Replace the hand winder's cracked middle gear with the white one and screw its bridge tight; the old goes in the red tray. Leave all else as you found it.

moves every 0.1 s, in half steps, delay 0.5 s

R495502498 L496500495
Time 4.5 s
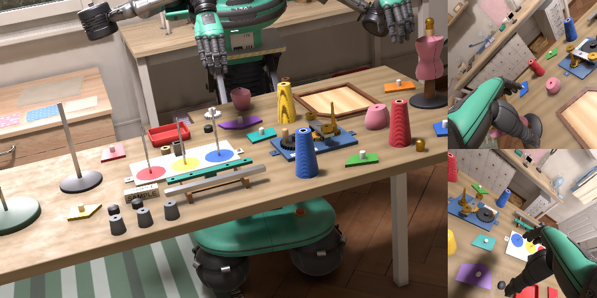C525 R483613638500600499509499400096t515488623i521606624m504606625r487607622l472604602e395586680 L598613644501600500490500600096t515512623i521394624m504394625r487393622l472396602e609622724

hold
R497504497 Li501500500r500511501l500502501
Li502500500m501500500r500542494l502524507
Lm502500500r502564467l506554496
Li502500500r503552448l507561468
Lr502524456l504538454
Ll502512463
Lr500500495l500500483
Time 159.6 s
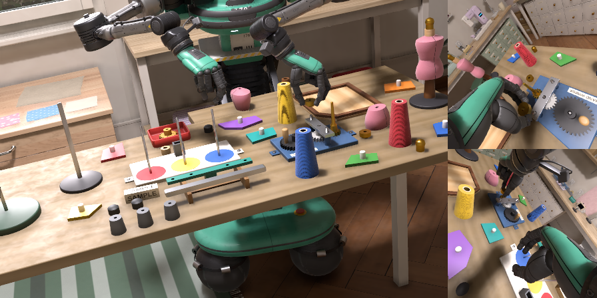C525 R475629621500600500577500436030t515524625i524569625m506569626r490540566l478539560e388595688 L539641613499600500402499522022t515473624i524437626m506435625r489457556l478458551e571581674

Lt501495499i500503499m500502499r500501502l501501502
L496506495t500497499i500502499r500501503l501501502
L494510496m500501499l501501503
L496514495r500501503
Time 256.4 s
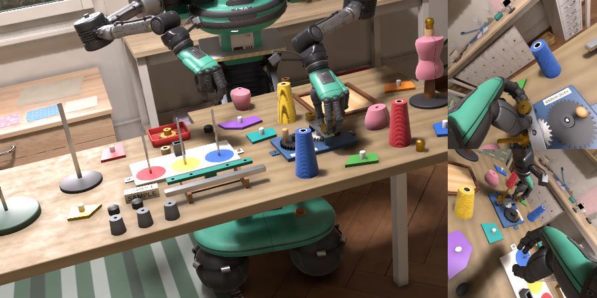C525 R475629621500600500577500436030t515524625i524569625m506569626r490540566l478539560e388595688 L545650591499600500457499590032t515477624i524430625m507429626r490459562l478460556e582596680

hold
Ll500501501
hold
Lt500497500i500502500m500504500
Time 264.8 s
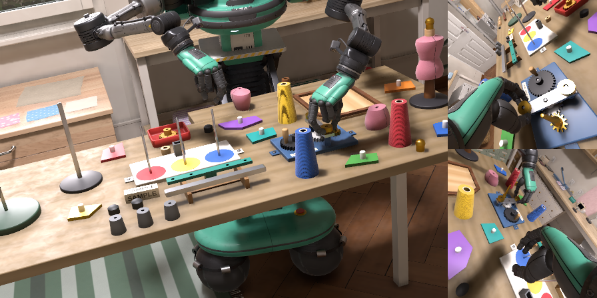C525 R475629621500600500577500436030t515524625i524569625m506569626r490540566l478539560e388595688 L545651591500600500592500538020t515471624i524435625m506436625r490457556l478458551e572595676

L496506495503416501500i500497500m500498499e537504525
L498506494502412499500t500502500i500498500
L498504494502406499500i500501500
L496504495502398499500t500502500r500502503l500500503
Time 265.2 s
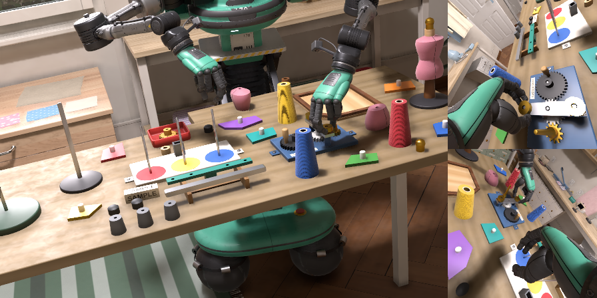C525 R475629621500600500577500436030t515524625i524569625m506569626r490540566l478539560e388595688 L545650591500600500568500573025t514473624i524432625m506432626r490457556l478458551e587595682

L495504493502390499500i500501500r500502506l501502505
L497504491502386499500r500500504l500501503
L497506491501388497500r500500503l500501502e424494472
L497506491503402497500r500500502l501502503
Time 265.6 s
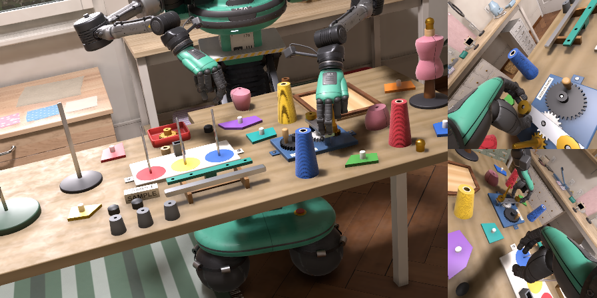C525 R475629621500600500577500436030t515524625i524569625m506569626r490540566l478539560e388595688 L545650591499600501513499599031t515475624i524429625m506430625r490457556l478458551e590595684

L495506487504418499500
L493508486502428499500i500499500r500500502l501501503
L493506488500454500500r500500502
L493506488500482500500r500500502
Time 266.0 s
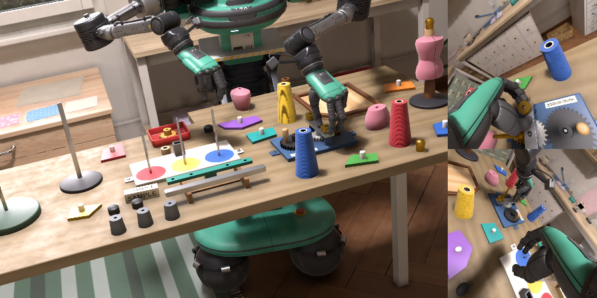C525 R475629621500600500577500436030t515524625i524569625m506569626r490540566l478539560e388595688 L545650591498600500439499579032t515477624i524430625m506429625r490459561l478459555e576596678

Lr500500502l500500501
hold
Lt500499500i500501500m500502500r500501501
L491506486502502499500t500496500i500504500m500504500
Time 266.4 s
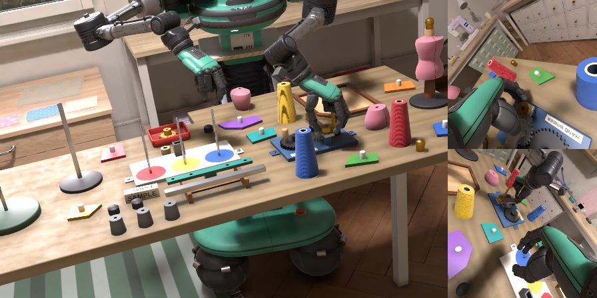C525 R475629621500600500577500436030t515524625i524569625m506569626r490540566l478539560e388595688 L545650590499600499404499527033t515477624i524430625m506429625r490459563l479461558e550594673

Lm500504500
L495506485502502499500i500504500m500504500
L495506485502504499500t500497500i500504500m500503500
L495504485500506500500
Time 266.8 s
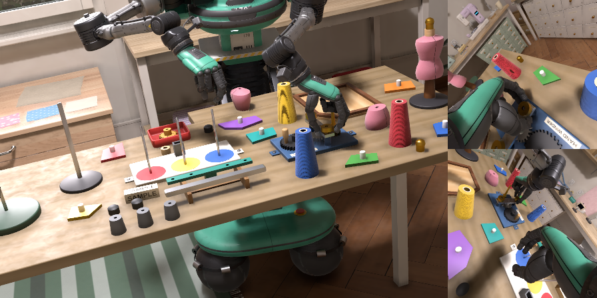C525 R475629621500600500577500436030t515524625i524569625m506569626r490540566l478539560e388595688 L545650591499600499402499519033t515477624i524429625m506429625r490459565l479461559e545593674

L495506487500512500500t501491498i499504499m500505498r500500499l500500499
L497504491500538500500t502480494i498510497m499510496r500500497l501500498
L498502494502568499500t503470489i498515495m499514494l501500497e659512516
L499502496500590500500t504466485i498518493m499517492r500500497
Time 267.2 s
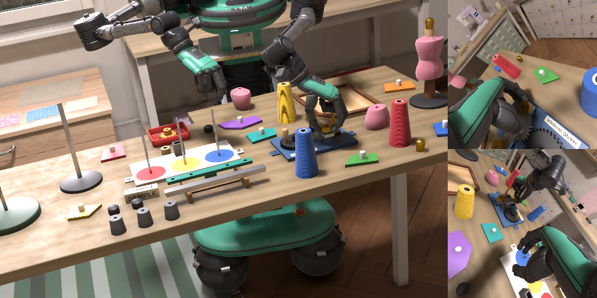C525 R475629621500600500577500436030t515524625i524569625m506569626r490540566l478539560e388595688 L545650591499600499402500520026t515474624i524433625m506433625r490460566l479461559e545593674

L499502496501604502500t504464483i498519493m500517492r500500497l501500497
L499502496501612502500t503467485m500516493r500500497e644496551
L499500496498616501500t503470487i498517494m500514493r500500497l500500498
L497500497498610501500t501475490i498514496m499512495r500500497l500500498
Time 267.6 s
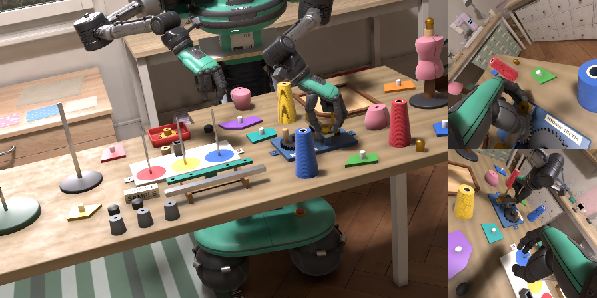C525 R475629621500600500577500436030t515524625i524569625m506569626r490540566l478539560e388595688 L544650591500600499406500534022t515472624i523434625m506435625r490460565l479461559e554595674

L496500495499596503500t500480493i498511496m499509496l500499498
L494500496499580503500t497485495i498510497m500507497r500499498l500499498
L494500496497568503500t495488496e541496525
L494498496499558503500t493487495i498513496l500499499
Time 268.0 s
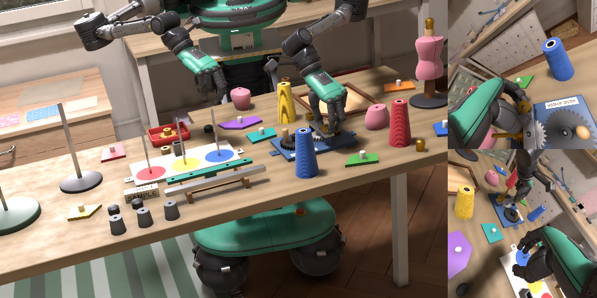C525 R475629621500600500577500436030t515524625i524569625m506569626r490540566l478539560e388595688 L545651591500600501453499588020t516470623i524434625m506436625r490460561l479461555e580596679

L492498496499550503500t493484495i498515496m501508497r499499499
L490498497498540501500t494478491i498518494m501511495l500499499
L490498497498524501500t494472488i497522493m501513494r500499499l500499499
Li497521493r500499499
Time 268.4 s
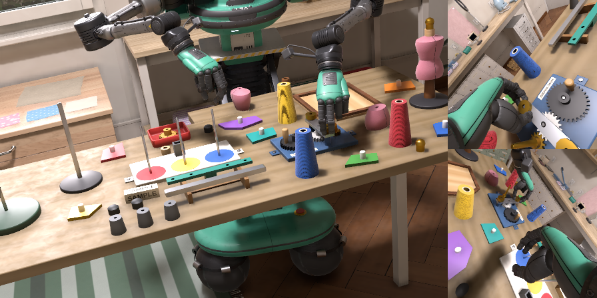C525 R475629621500600500577500436030t515524625i524569625m506569626r490540566l478539560e388595688 L545651591500600501521499598019t520469623i524432625m505436625r490460558l479460553e590596684

Lt493471488i497523493m501514494r500498499
Lt492473489i498522493m501513495
L489498500501508502500t490477491i498517495m501511496
L489500500501522502500t488482493i498514496m501508496
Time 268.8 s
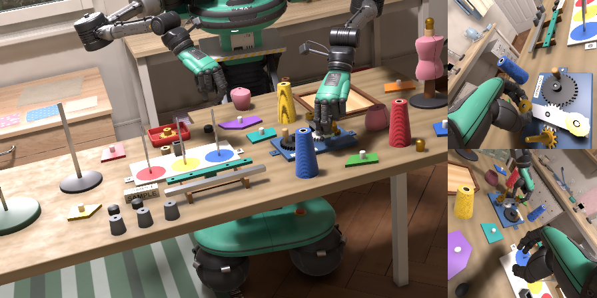C525 R475629621500600500577500436030t515524625i524569625m506569626r490540566l478539560e388595688 L546651591500600500554500584019t521469623i524432625m505437624r490459557l478459552e590596684

L489500498501534502500t488488496i498511497m501505498
L489500498500538500500t490492498i499509498m501503499
L489500500500532500500t491494498i499507498m501502499
L487500500503520501500t497497499m501500500
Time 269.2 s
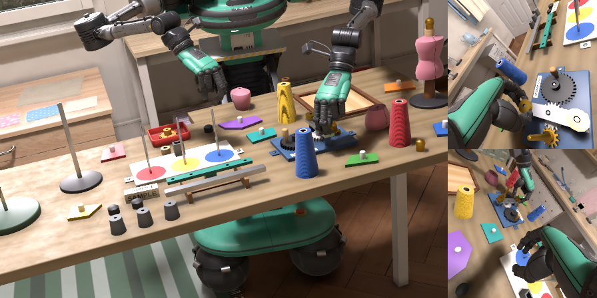C525 R475629621500600500577500436030t515524625i524569625m506569626r490540566l478539560e388595688 L546651590500600499557501582018t521469623i524433626m505438625r490457556l478459551e589597684

Lt502500500i499506498m501498500
Lt502499500i499508498r500500501l500500501
Lt503496499i498510498m501499500
L488500502501502502500t501497500i499507499m501500500
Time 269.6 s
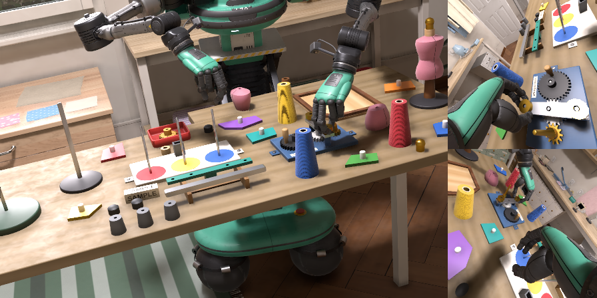C525 R475629621500600500577500436030t515524625i524569625m506569626r490540566l478539560e388595688 L546651590500600499573501569018t512468623i525432626m505439625r490457556l478459551e585597682

L494502500500498500500t501498499i500499500m500503499r500500499l500500499
L495504498502496499500t501499500i501497500m499502499
L497504497503494501500t502500499i501496500m499501499
L497504497501480502500t502501500i500496500m500500499
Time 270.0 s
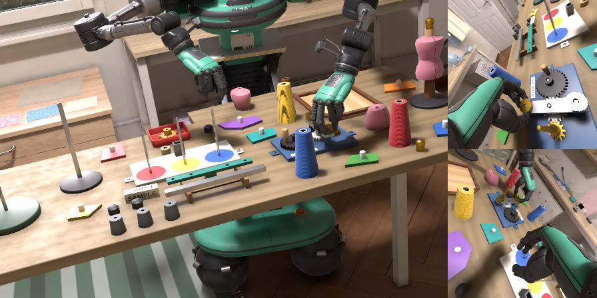C525 R475629621500600500577500436030t515524625i524569625m506569626r490540566l478539560e388595688 L546651590500600500576500565019t512469623i524432626m505439625r490457556l478459551e584597681

L497504497502450499500t501501500i500496500m500500499
L497504497502428499500t501503500i500496500m500499499
L497504497502418499500i500499500
L499504496500420500500e534500522
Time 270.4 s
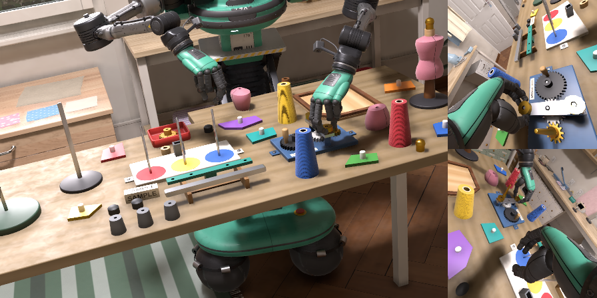C525 R475629621500600500577500436030t515524625i524569625m506569626r490540566l478539560e388595688 L545650591500600500576500566022t510471623i524433625m505435626r490457556l478458551e585597682

L498504494500448500500
L497502492501480502500
hold
L498504494500500500500t500499500
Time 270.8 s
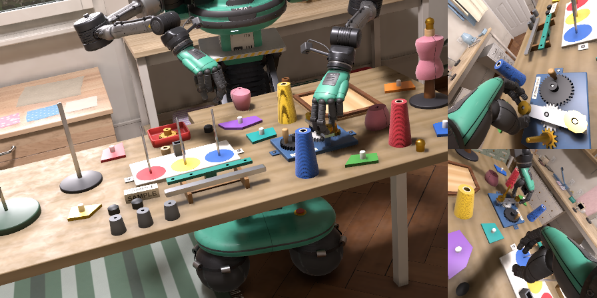C525 R475629621500600500577500436030t515524625i524569625m506569626r490540566l478539560e388595688 L545650591500600500551500586028t511473623i524428625m505432625r490457556l478459551e589597684

Lt501500500m500497500r500501502l501501502
Lt502501501i500501500m501497501r500503503l501501504
Lt503499501i499503500m502501501r500502510l501502509
L499504496t502497501i499506500m501504501
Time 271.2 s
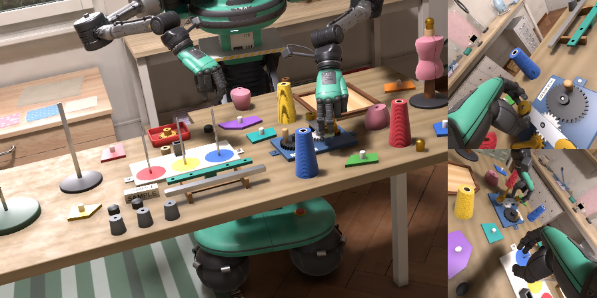C525 R475629621500600500577500436030t515524625i524569625m506569626r490540566l478539560e388595688 L545650591499600500515500599030t512475623i524428625m505433625r490457556l478459551e590597685

L499504496500502500500t502496500m501505500
L499504496500504500500t501499500i500503500m500501500
L499504496502504499500t501490498i500504499m500505498r500500499l500500499
L499504496502506499500t502479493i499510497m499511495r500500497l500500497
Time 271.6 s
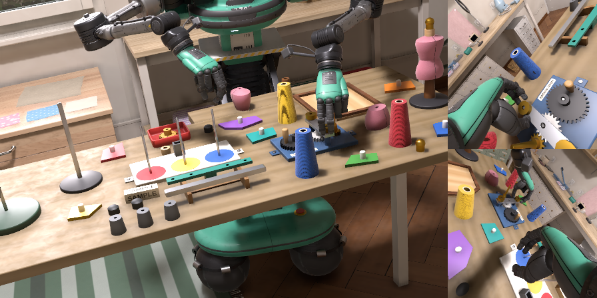C525 R475629621500600500577500436030t515524625i524569625m506569626r490540566l478539560e388595688 L545650591499600500515500599030t513475623i524428625m505431625r490459558l478459552e590597684

L499504496500514500500t503472489i498514495m499515493l501500497
L497504497500540500500t503476491i498513496m499513495r500500497e535492519
L497502497500568500500i498514496m500513495r500500497l501499497
L496502495498564501500t501473490i498517495m500515495
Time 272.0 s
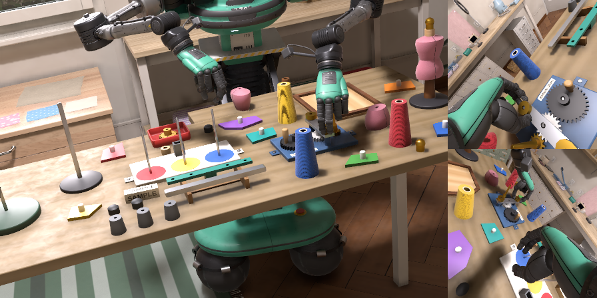C525 R475629621500600500577500436030t515524625i524569625m506569626r490540566l478539560e388595688 L545650591499600500517501599025t515473624i523433626m506433626r490460566l479461560e590597685

L494502496499534503500t498472488i498519494m501515494r500500497
Lt495471488r500500497l500500498
Lt493476491i499514496m501510496l500500498
Lt491481493i499512497m501508497r500499497l500500498
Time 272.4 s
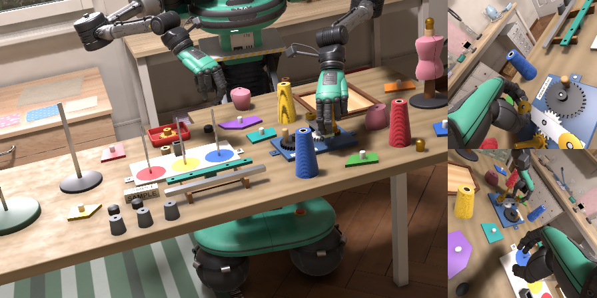C525 R475629621500600500577500436030t515524625i524569625m506569626r490540566l478539560e388595688 L545650591500600500531500595020t517469623i523433625m505435625r490460563l479461557e590596685

L491502499500510500500t489485495i499509498m501505498l500499498
L493502498500524500500t488488496i499508498m501504498
L493502498500534500500t489491497i499506498m501503498r499499499
L491502499500538500500t491492498m501502499l500499499
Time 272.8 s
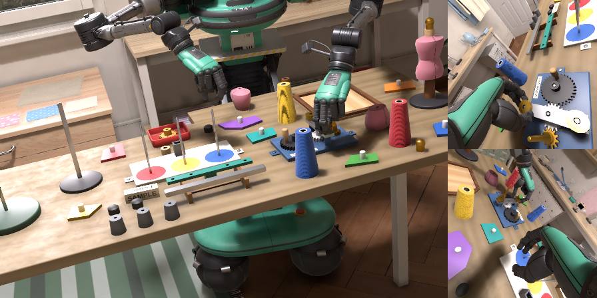C525 R475629621500600500577500436030t515524625i524569625m506569626r490540566l478539560e388595688 L546650590499600500556501583019t522469624i524433625m505438625r490460559l479460554e589597684

L489502500500530500500t492492498i499508498r499498499
L487502500503516501500t500491497i498511497m501503498
Lt502489497
Lt505487497i499509498m500506498
